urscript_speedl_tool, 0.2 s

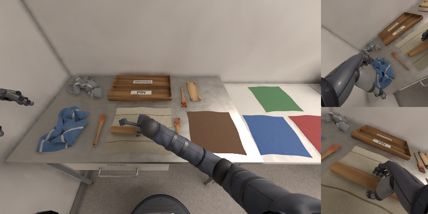R -117 579 354, -34 94 0, 2 0 100, 58, tips 15 10 124, 21 83 125, 3 83 125, -12 83 121, -28 86 109. L -453 309 233, 0 100 0, 0 0 -100, 96, tips 15 12 123, 21 -106 124, 4 -106 125, -13 -107 122, -28 -104 102. Base. Head 0 49. Camera 1477, 0 75 66, 100 0 0

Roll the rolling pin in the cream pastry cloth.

speedl(in_tool([0.034, 0.000, -0.094, 0.00, 0.00, 0.00]), a=5) # right
rq_move(100) # right
set_thumb([0.000, 0.000, 0.000]) # right
set_index([0.000, 0.000, 0.000]) # right
set_middle([0.000, 0.000, 0.000]) # right
set_ring([0.000, 0.000, 0.000]) # right
set_little([0.000, 0.000, 0.000]) # right
speedl(in_tool([0.000, 0.000, 0.000, 0.00, 0.00, 0.00]), a=5) # left
rq_move(0) # left
set_thumb([0.000, 0.000, 0.000]) # left
set_index([0.000, 0.000, 0.000]) # left
set_middle([0.000, 0.000, 0.000]) # left
set_ring([0.000, 0.000, 0.000]) # left
set_little([0.000, 0.000, 0.000]) # left
set_base([0.000, 0.000, 0.00])
set_head([0.00, 0.00])
